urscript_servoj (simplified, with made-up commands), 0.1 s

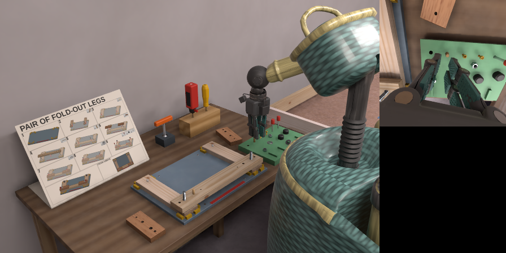R joints 132 48 40 110 112 68 46, 698 -298 77, 0 1 -100, -2 -100 -1, 19. Torso joints 502. Camera -418 644 862, 77 -44 -46, -52 -85 -5
servoj([2.3120, 0.8434, 0.7065, 1.9150, 1.9575, 1.1864, 0.8050])
rq_move(212)
set_torso([0.502])

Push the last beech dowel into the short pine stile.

servoj([2.3126, 0.8446, 0.7021, 1.9170, 1.9504, 1.1855, 0.8069])
